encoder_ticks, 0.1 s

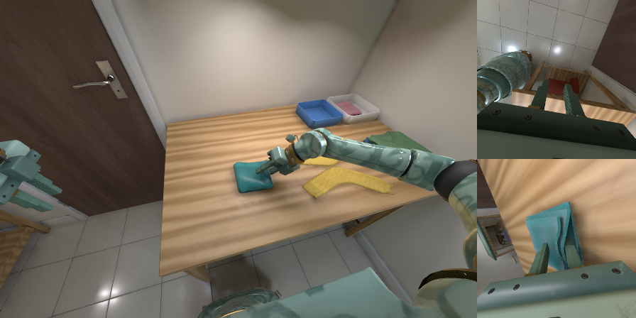R joints 58 60 -66 108 -105 55 27, 494 -193 34, 22 62 -76, -6 -77 -64, 30. L joints 117 71 -100 117 133 -112 -8, 439 343 191, 1 -1 -100, 100 1 1, 30. Torso joints 257. Base. Head -14 49. Camera 176 -19 509, 64 -16 -75, -25 -97 0
2709,2736,1294,3271,856,2668,2358,30,3376,2860,914,3378,3560,776,1957,30,257,0,0,2048,1884,2603

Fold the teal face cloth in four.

2728,2755,1292,3280,851,2700,2354,30,3376,2860,914,3379,3561,776,1958,30,257,0,0,2048,1884,2603
